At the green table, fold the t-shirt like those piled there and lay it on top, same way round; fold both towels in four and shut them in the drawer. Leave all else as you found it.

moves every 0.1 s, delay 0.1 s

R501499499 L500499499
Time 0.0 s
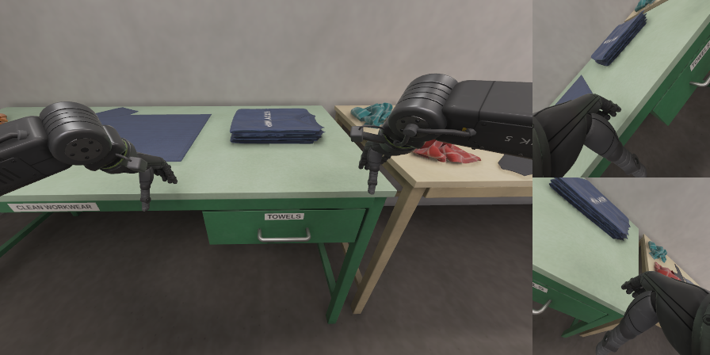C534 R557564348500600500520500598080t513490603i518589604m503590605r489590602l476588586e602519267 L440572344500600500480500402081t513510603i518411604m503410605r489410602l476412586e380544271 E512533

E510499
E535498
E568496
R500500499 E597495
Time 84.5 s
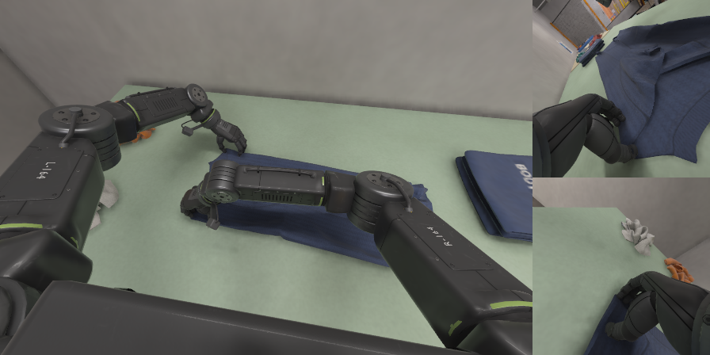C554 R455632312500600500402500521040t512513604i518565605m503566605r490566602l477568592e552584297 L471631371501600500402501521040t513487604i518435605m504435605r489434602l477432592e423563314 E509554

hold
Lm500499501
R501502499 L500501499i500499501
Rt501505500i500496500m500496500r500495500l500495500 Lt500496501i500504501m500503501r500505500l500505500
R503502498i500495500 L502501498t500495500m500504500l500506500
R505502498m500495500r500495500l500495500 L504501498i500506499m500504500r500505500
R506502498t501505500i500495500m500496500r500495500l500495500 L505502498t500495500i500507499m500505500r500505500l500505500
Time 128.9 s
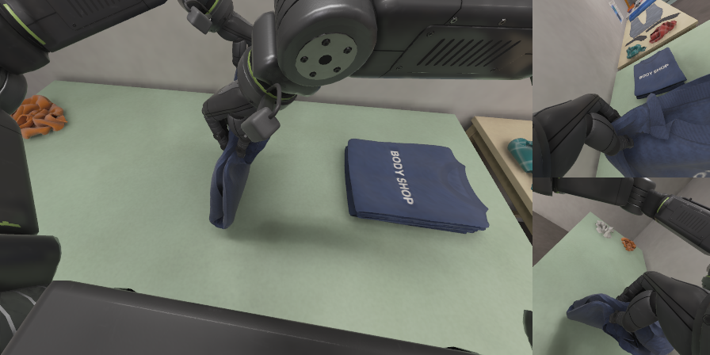C554 R487557305500600500413500549003t513527605i518543606m504541607r490538602l476540592e583520293 L493557354501600500408500461006t512476605i518458606m502458607r488459603l477460592e411530307 E509554

R487479502500498500500e485489501 L485478502500498500500
R487480502 L485479502500498500500
R491485501 L489485501
hold
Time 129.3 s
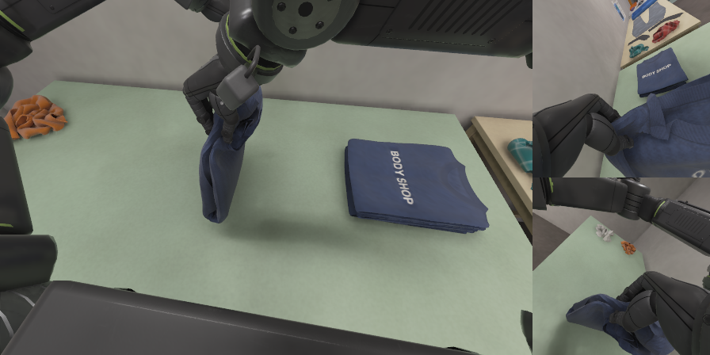C554 R483551306500600500412500547003t513527605i518543606m504541607r490538602l476540592e579517293 L487551356500600500409500459006t512476605i518458606m502458607r488459603l477460592e409528305 E509554

hold
L501498499
R501499498
hold
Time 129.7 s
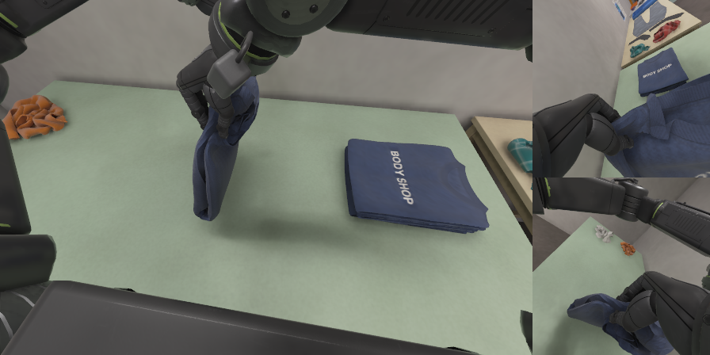C554 R482549307500600500412500547003t513527605i518543606m504541607r490538602l476540592e578516293 L486549356500600500409500459006t512476605i518458606m502458607r488459603l477460592e409528304 E509554

hold
hold
R502499498 L502499499
R503499498 L503499498
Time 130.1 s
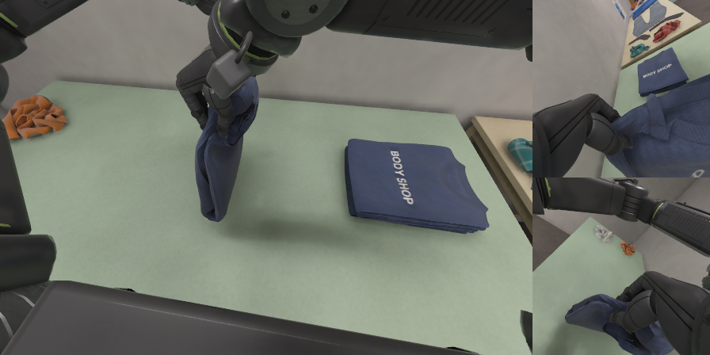C554 R482549307500600500412500547003t513527605i518543606m504541607r490538602l476540592e578516293 L486549356500600500409500459006t512476605i518458606m502458607r488459603l477460592e409528304 E509554

hold
hold
hold
hold
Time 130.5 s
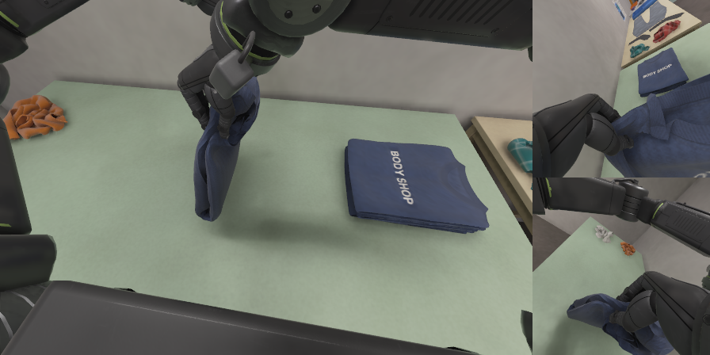C554 R483549306500600500412500547003t513527605i518543606m504541607r490538602l476540592e578516293 L487549356500600500409500459006t512476605i518458606m502458607r488459603l477460592e409528305 E509554

hold
hold
L501499499
hold
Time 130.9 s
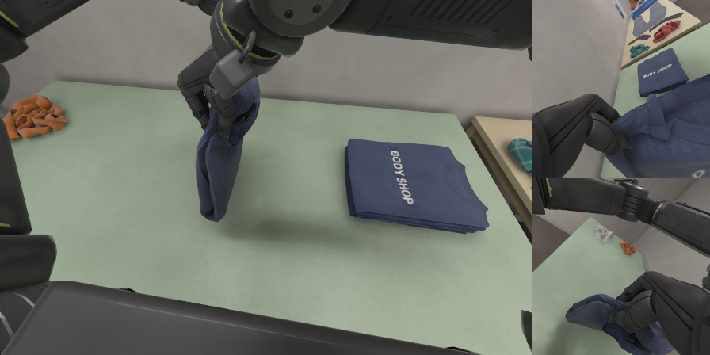C554 R483549306500600500412500547003t513527605i518543606m504541607r490538602l476540592e578516293 L487549356500600500409500459006t512476605i518458606m502458607r488459603l477460592e409528305 E509554

hold
hold
hold
hold
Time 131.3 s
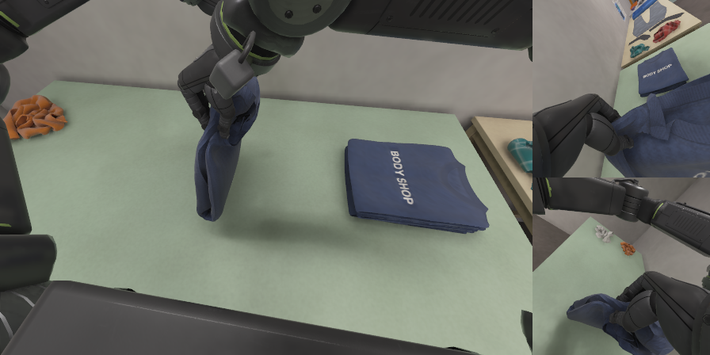C554 R483549306500600500412500547003t513527605i518543606m504541607r490538602l476540592e578516293 L487549356500600500409500459006t512476605i518458606m502458607r488459603l477460592e409528305 E509554

hold
hold
hold
hold
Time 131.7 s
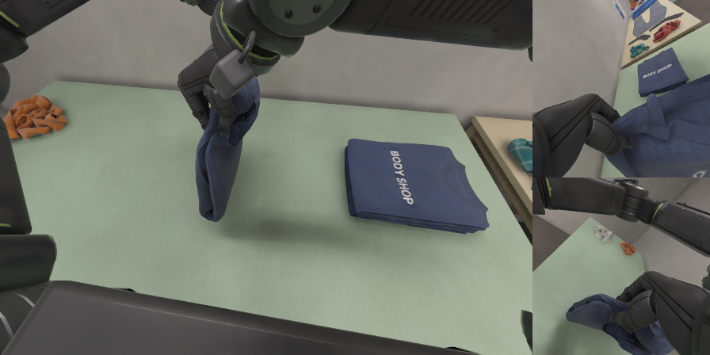C554 R483549306500600500412500547003t513527605i518543606m504541607r490538602l476540592e578516293 L487549356500600500409500459006t512476605i518458606m502458607r488459603l477460592e409528305 E509554

hold
hold
hold
hold
hold
